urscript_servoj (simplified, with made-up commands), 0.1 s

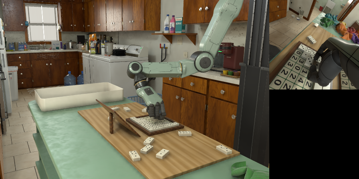R joints 4 17 74 33 -110 -102, 484 64 49, -15 -5 -99, -29 96 -1, 11, tips 23 35 129, 24 75 131, 8 54 76, -13 51 67. Torso joints 823. Camera 816 1125 446, -20 -95 -22, -98 21 0
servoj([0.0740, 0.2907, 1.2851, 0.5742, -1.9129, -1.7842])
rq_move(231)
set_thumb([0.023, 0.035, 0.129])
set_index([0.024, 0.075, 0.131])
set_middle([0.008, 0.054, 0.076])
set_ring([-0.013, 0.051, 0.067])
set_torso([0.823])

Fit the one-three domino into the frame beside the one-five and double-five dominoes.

servoj([0.0688, 0.3225, 1.2252, 0.5685, -1.9241, -1.7703])
rq_move(255)
set_thumb([0.023, 0.039, 0.127])
set_index([0.025, 0.070, 0.129])
